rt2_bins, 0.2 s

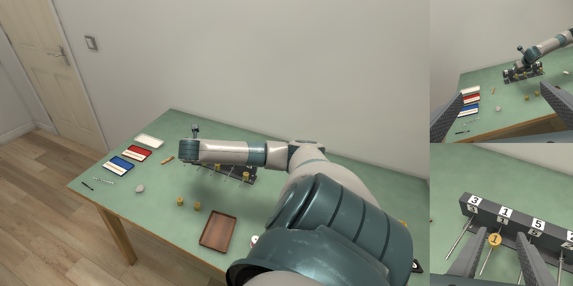R 538 -640 114, 27 -66 -70, -92 -38 0, 50. L 640 -7 436, 0 -95 -30, -100 2 -4, 128. Camera 105 -73 744, 44 -65 -62, -83 -56 0

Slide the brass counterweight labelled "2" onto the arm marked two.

0 98 126 135 130 129 128 156 128 128 128 128 128 128 0
